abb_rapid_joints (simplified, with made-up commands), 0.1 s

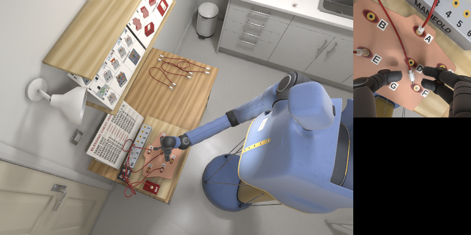R joints 16 4 -49 106 22 -110 86, 611 111 895, 15 -2 -99, 52 -85 10, 42, tips 0 -33 159, 15 31 160, -15 32 160. Torso joints 914. Base. Camera 389 439 2438, 14 -35 -93, -93 -37 0
MoveAbsJ [16.0,4.2,-49.3,105.7,21.9,-109.8,86.2], v10, fine, tool0;
g_MoveTo 41.8;
Set_thumb [0.0,-33.0,158.5];
Set_index [15.2,31.2,159.8];
Set_middle [-15.2,31.5,159.7];
Set_torso [914.5];
Set_base [0.0,0.0,0.0];

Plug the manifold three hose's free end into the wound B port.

MoveAbsJ [15.9,4.2,-49.2,105.6,21.7,-109.5,85.6], v10, fine, tool0;
g_MoveTo 39.2;
Set_thumb [0.0,-30.4,158.5];
Set_index [15.2,28.7,159.8];
Set_middle [-15.2,29.0,159.7];
Set_base [0.0,0.1,0.0];
